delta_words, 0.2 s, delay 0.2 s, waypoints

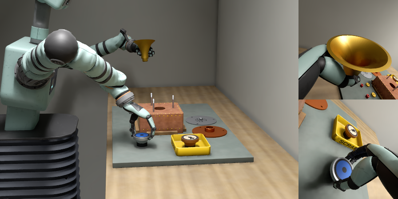R -28 463 1342, 0 100 0, 91 0 -42, 50, tips 13 7 105, 20 70 105, 5 69 105. L -23 285 1970, 9 31 -95, -100 0 -9, 28, tips 13 -19 104, 20 -59 105, 6 -60 105. Base. Camera 1363, 0 25 97, 100 1 0

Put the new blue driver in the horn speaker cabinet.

R right 2 up 42 away 8 close 14t502528495i499485498m500485497 L away 1 tipaway 0 close 15t501487497i499505499m500506498 B500500500
